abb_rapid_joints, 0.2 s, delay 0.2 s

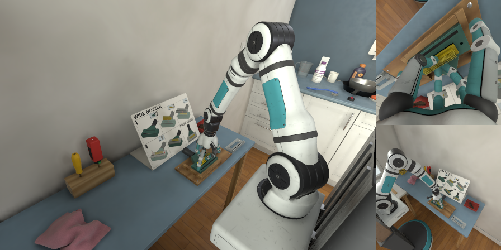R joints 26 31 123 2 24 -27, 457 -190 75, 4 -1 -100, 100 0 4, 10, tips 0 -13 147, 89 -29 145, 8 10 146, -8 10 146, -90 -29 145. Torso joints 685. Base. Camera 49 496 753, 52 -67 -53, -75 -65 8
MoveAbsJ [26.0,31.5,122.5,1.7,23.8,-27.4], vmax, fine, tool0;
g_MoveTo 9.6;
Set_thumb [0.0,-12.8,146.8];
Set_index [88.9,-28.7,145.1];
Set_middle [7.6,10.1,146.3];
Set_ring [-7.7,10.4,146.2];
Set_little [-89.6,-28.9,145.3];
Set_torso [685.0];
Set_base [0.0,0.0,0.0];

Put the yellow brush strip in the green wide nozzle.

MoveAbsJ [26.6,32.5,121.7,3.7,24.5,-29.3], vmax, fine, tool0;
g_MoveTo 0.0;
Set_thumb [0.0,-1.6,140.5];
Set_index [88.6,-28.5,145.2];
Set_middle [3.7,2.0,141.7];
Set_ring [-4.1,3.0,142.1];
Set_little [-89.6,-28.8,145.4];
Set_base [0.1,0.1,0.0];
